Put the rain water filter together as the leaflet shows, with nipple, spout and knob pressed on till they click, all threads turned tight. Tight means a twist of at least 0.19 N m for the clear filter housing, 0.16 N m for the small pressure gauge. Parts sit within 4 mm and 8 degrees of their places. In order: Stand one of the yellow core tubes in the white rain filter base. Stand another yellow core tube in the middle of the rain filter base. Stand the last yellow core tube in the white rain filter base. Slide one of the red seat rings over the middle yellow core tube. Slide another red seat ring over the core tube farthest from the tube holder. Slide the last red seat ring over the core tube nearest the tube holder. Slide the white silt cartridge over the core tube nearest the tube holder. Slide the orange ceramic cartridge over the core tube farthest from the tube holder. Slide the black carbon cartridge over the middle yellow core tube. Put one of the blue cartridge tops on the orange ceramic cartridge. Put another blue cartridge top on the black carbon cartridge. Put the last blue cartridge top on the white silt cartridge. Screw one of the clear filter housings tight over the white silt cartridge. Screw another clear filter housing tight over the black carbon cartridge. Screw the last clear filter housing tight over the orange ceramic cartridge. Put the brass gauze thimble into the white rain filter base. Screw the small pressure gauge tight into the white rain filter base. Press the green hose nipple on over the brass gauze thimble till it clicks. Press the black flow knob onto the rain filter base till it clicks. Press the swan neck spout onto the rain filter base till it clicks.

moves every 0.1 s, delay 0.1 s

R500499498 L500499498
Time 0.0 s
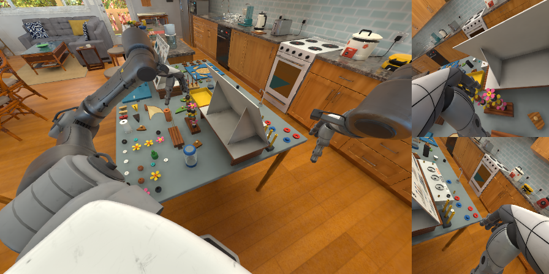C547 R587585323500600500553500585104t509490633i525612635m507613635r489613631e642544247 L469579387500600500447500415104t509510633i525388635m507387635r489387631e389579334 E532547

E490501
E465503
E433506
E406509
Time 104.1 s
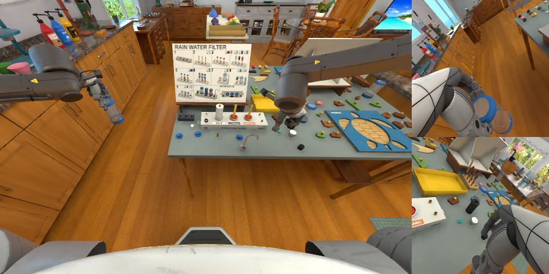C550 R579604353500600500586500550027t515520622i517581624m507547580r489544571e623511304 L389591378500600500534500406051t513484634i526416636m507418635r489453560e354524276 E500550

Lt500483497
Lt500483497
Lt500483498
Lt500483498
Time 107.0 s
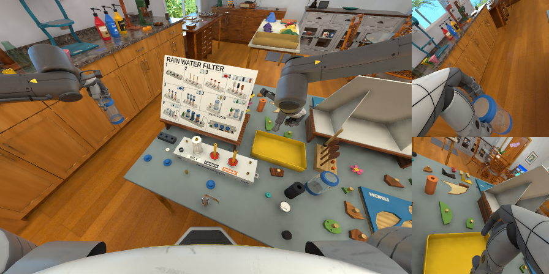C550 R579604353500600500586500550027t515520622i517581624m507547580r489544571e622511302 L389591377500600500534500406050t513484634i526416636m507417635r489453560e353524275 E500550

Lt501483498
Lt501483498
Lt501483498
Lt501483497
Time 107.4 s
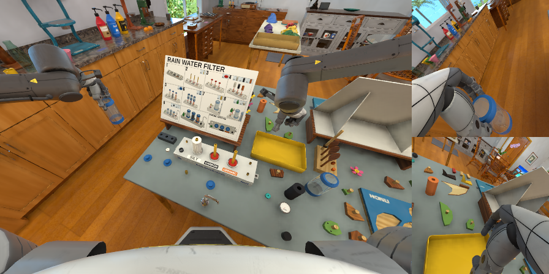C550 R580604353500600500586500550027t515520622i517581624m507547580r489544571e624511304 L390591377501600500534500406051t513484634i526416636m507417635r489453560e355524276 E500550

Lt501483497
Lt501483497
Lt501483498
Lt501483498
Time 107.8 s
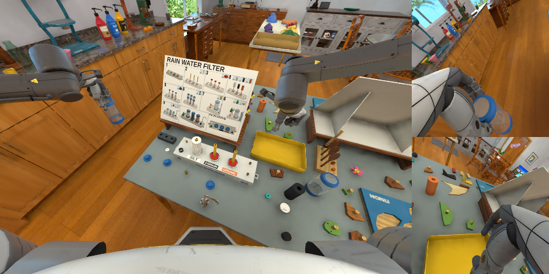C550 R580604353500600500586500550027t515520622i517581624m507547580r489544571e623511303 L390591378500600500534500406051t513484634i526416636m507417635r489453560e354524275 E500550

Lt501483498
Lt501483498
Rt499498504i500505505m499500506 Lt501483497
Rt497489511i502515511m498507527 Lt501483497
Rt495478512i503525511m498533548 Lt501483497
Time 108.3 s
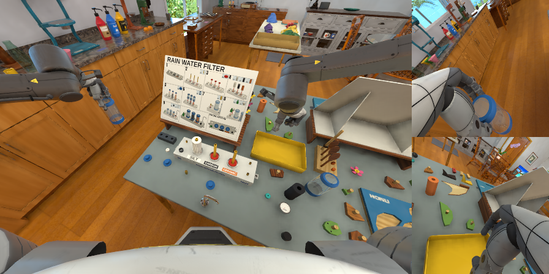C550 R580604353500600500586500550031t514519624i517585627m507547584r489544571e623511303 L390591378500600500534500406051t513484634i526416636m507417635r489453560e355524276 E500550

Rt495475506i507523505m496559545 Lt501483498
Ri506510500m499552524 Lt501483498
Rt499491499i505505499m504531505 Lt501483498
Rm504513500 Lt501483498
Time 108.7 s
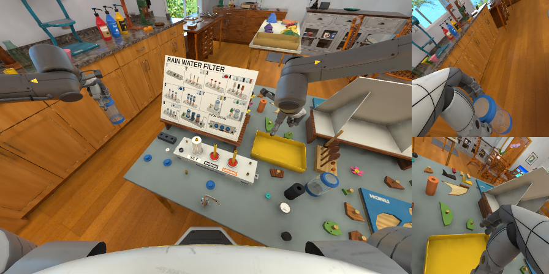C550 R580604353500600500586500550098t509492634i524609636m503604635r489544571e623511304 L390591378500600500534500406051t513484634i526416636m507417635r489453560e355524276 E500550

Lt501483497
R502498502t500502501i500496501m501496500 Lt501483497
R506493516500499500500t501505501i500493501m500491500 Lt501483497
R510488532500498500500t501508501i500490500m500488500 Lt501483498
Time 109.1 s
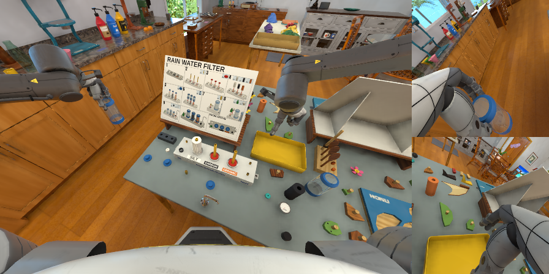C550 R580604354500600500586500551102t509491633i525610636m507608635r489544571e623511304 L390591378500600500534500406050t513484634i526416636m507417635r489453560e355524276 E500550

R513484543500498500500t502509500i500490499m500489500 Lt501483498
R514483548501497500500t501507500i500490500m500489500 Lt501483498
R514484550501497500500i500491500m500490500 Lt501483498
R514485552501497500500t501503499i500490500m500490500 Lt501483497
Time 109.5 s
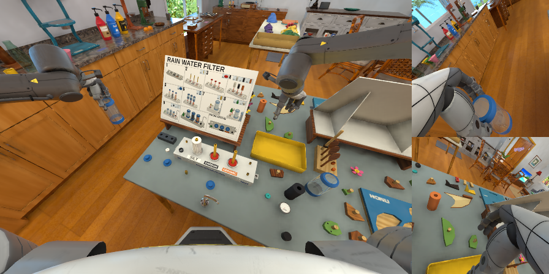C550 R585597374500600500584500554077t511502635i525596636m507594635r489544571e622511304 L390591378500600500534500406051t513484634i526416636m507417635r489453560e355524276 E500550

R514487552501496500500t501506500i500490500m500495500e485504516 Lt501483497
R513489553501496500500t501509500i500496500m500496500 Lt501483497
R511492554501496500500t502510500i500497500 Lt501483498
R509498554502496500500t501505500i500499500m500499500 Lt501483498
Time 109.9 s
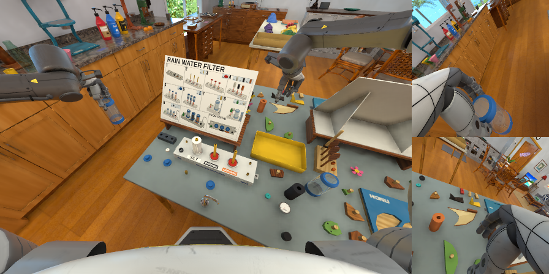C550 R591593397500600499581501558061t512509634i525586636m507586635r489544571e616513311 L390591377500600500534500406050t513484634i526416636m507417635r489453560e355524275 E500550

R506506553502496499500t500502500i500496500m500497500r500500499 Lt501483498
R502514551502497499500i500499500m500499500r501500500 Lt501483498
R495527543502497500500t501504500r500500501 Lt501483497
R491537533502497500500i500499500m500499500r499500500 Lt501483497
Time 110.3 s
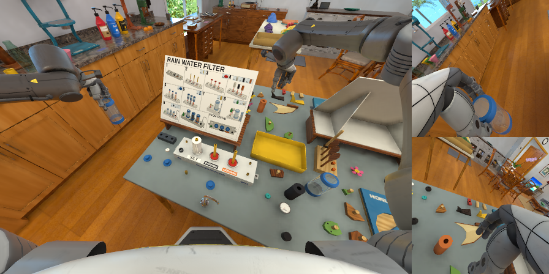C550 R592597419500600499578501562055t512513634i525584636m507584635r490544571e605522322 L390591377500600500534500406051t513484634i526416636m507417635r489453560e355524275 E500550

R491538520t500508499i500497499m500497499r500500497 Lt501483497
R494532510t500501500i500501500m500501500r501500500 Lt501483498
R497518503501499500500i500502500r500500501 Lt501483498
Lt501483498
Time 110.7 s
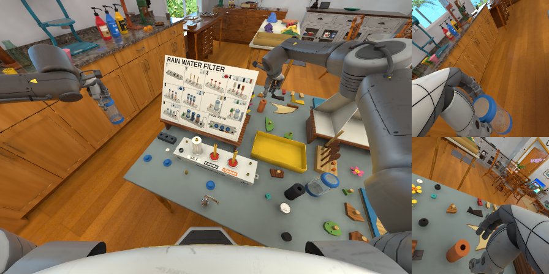C550 R589611427500600499577501564049t513518634i525584635m507583635r490543570e595535329 L390591377500600500534500406051t513484634i526416636m507417635r489453560e355524275 E500550

Lt501483498
Lt501483497
Lt501483497
R501500499 Lt501483497
Lt501483498
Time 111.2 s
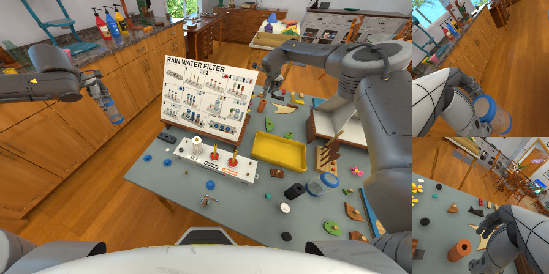C550 R589612427500600500576501564051t513517634i525585635m507585635r489544571e595536330 L390591377500600500534500406050t513484634i526416636m507417635r489453560e355524275 E500550

Lt501483498
R501499498 Lt501483498
Lt501483498
Lt501483498
Lt501483497
R501505501 Lt501483497
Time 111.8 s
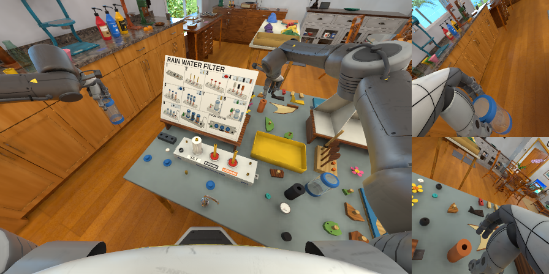C550 R589612427500600500576500564051t513517634i525585635m507585635r489544571e595536330 L390591377500600500534500406051t513484634i526416636m507417635r489453560e355524275 E500550

R502514506 Lt501483497
R502521508 Lt501483498
R501525507501501499500 Lt501483498
R501525504 Lt501483498
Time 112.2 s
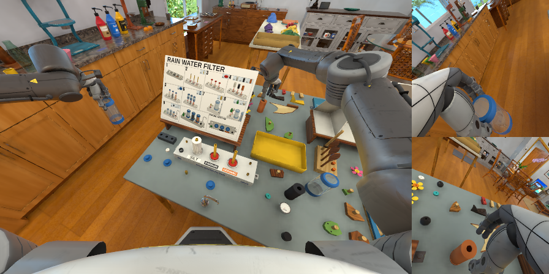C550 R589619430500600499577501564051t513517634i525585635m507585635r489544571e591541331 L390591377500600500534500406051t513484634i526416636m507417635r489453560e355524275 E500550

R501524500501500500500 Lt501483498
R501519498 Lt501483497
R501514497 Lt501483497
R500508498 Lt501483497
